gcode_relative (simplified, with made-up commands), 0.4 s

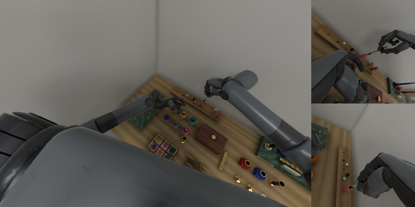R 578 -127 168, -5 -7 -100, 80 60 -8, 3, tips 17 36 123, 24 55 125, 6 56 124, -14 43 57. L 452 -19 140, -21 -97 -12, -89 14 44, 15, tips 17 -24 108, 26 -68 109, 6 -44 75, -13 -40 67. Base. Head 20 60. Camera 112 23 728, 47 17 -87, 34 -94 0

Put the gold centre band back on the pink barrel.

T1 G91 G1 X0.0 Y0.0 Z0.0 A0.0 B0.0 C0.0 S0.0
T2 G91 G1 X-10.2 Y7.8 Z3.3 A-5.3 B3.5 C2.3 S15.3
